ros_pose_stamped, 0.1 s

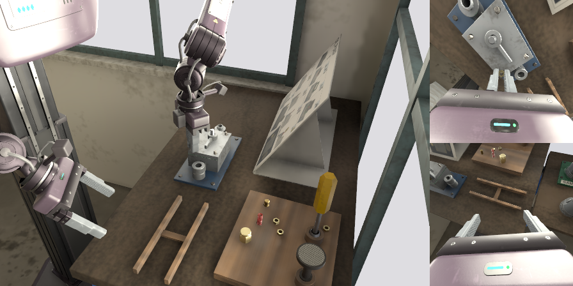R 328 -111 937, 52 44 -73, 64 -77 0, 98. L 306 204 894, -1 0 -100, 89 -46 -1, 12. Base. Camera 788 -380 1463, -46 66 -60, 82 58 0
right_pose: {position: {x: 0.3280, y: -0.1114, z: 0.9370}, orientation: {x: -0.874, y: -0.319, z: -0.345, w: 0.126}}
right_gripper: {position: 0.0983}
left_pose: {position: {x: 0.3058, y: 0.2044, z: 0.8936}, orientation: {x: -0.853, y: -0.521, z: 0.002, w: 0.004}}
left_gripper: {position: 0.0120}
base: {forward: 0.0000, left: 0.0000, turn_left: 0.000}

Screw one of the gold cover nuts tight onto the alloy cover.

right_pose: {position: {x: 0.3282, y: -0.1111, z: 0.9371}, orientation: {x: -0.874, y: -0.318, z: -0.345, w: 0.126}}
left_pose: {position: {x: 0.3063, y: 0.2050, z: 0.8932}, orientation: {x: -0.950, y: -0.312, z: 0.001, w: 0.004}}
left_gripper: {position: 0.0000}
